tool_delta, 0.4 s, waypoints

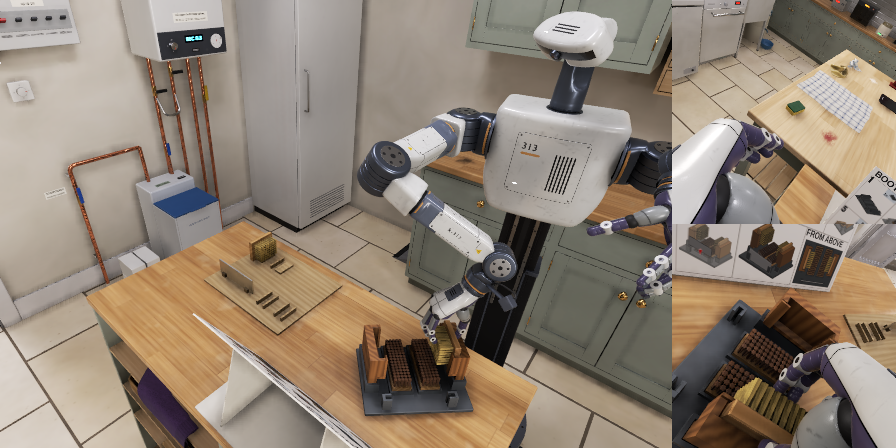R 285 734 687, 9 100 -1, -99 9 -8, 41, tips 15 19 124, 24 75 125, 6 75 125, -10 43 56, -22 42 51. L 460 372 525, -82 57 -6, -18 -15 97, 96, tips 15 12 123, 21 -106 124, 4 -106 125, -13 -107 122, -28 -104 102. Base. Camera 867, 2 53 85, 100 -3 0

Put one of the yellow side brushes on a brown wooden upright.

R500500499500500500501t500498500i500502500m500502500r500500500l500500500 L500500500t500500500i500500500m500500500l500500500 B500500500
